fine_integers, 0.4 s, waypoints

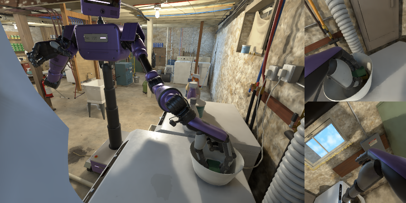R 608 14 1507, 44 82 -36, 88 -48 -3, 168, tips 26 -19 216, 37 182 218, 7 183 219, -22 184 213, -49 181 180. L 762 1088 1069, 23 23 -95, 7 -97 -22, 43, tips 27 -45 218, 42 -113 220, 11 -114 220, -17 -71 113, -37 -69 102. Camera 1301 957 1585, -88 -29 -38, -32 95 1
60831,1403,150706,-19008,-10941,-12700,16800,2621,-1855,21618,3685,18239,21830,696,18313,21928,-2191,18384,21280,-4911,18076,18002,76198,108751,106852,-28950,-682,-3526,4263,2651,-4463,21803,4160,-11260,21998,1114,-11432,21967,-1707,-7103,11287,-3719,-6851,10226

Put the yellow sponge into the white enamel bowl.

60797,1397,150720,-18996,-10942,-12703,16800,2613,-1849,21619,3689,18233,21832,691,18310,21930,-2195,18379,21282,-4913,18070,18005,76139,108719,106817,-28926,-694,-3524,4715,2652,-4063,21803,4160,-12059,21998,1114,-12131,21967,-1707,-7103,11387,-3729,-6858,10262
